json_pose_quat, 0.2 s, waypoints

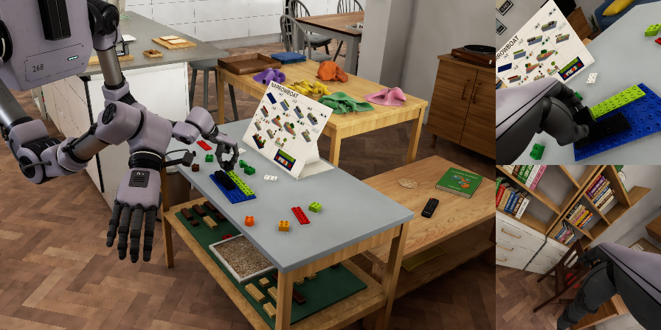R 663 -347 341, 6 -29 -96, 52 -81 27, 96, tips 15 -12 123, 26 105 124, 5 106 125, -16 106 122, -40 102 103. L 374 440 82, 0 0 -100, -48 -88 0, 25, tips 15 -26 124, 22 -67 125, 5 -67 125, -12 -42 56, -28 -39 52. Base. Camera 1156 -871 869, -41 78 -46, 88 47 1
{"right": {"position": [0.663, -0.347, 0.341], "rotation": [0.147, 0.951, 0.270, -0.012], "gripper": 0.096, "thumb": [0.015, -0.012, 0.123], "index": [0.026, 0.105, 0.124], "middle": [0.005, 0.106, 0.125], "ring": [-0.016, 0.106, 0.122], "little": [-0.040, 0.102, 0.103]}, "left": {"position": [0.374, 0.440, 0.082], "rotation": [0.001, 0.968, -0.250, 0.001], "gripper": 0.025, "thumb": [0.015, -0.026, 0.124], "index": [0.022, -0.067, 0.125], "middle": [0.005, -0.067, 0.125], "ring": [-0.012, -0.042, 0.056], "little": [-0.028, -0.039, 0.052]}, "base": [0.000, 0.000, 0.000]}

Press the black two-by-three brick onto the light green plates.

{"right": {"position": [0.662, -0.347, 0.341], "rotation": [0.146, 0.951, 0.271, -0.013]}, "left": {"position": [0.416, 0.399, 0.080], "rotation": [0.001, 0.959, -0.283, 0.001], "gripper": 0.011, "thumb": [0.019, -0.058, 0.112], "index": [0.020, -0.048, 0.119], "middle": [0.005, -0.051, 0.118], "ring": [-0.012, -0.042, 0.057], "little": [-0.027, -0.039, 0.052]}}
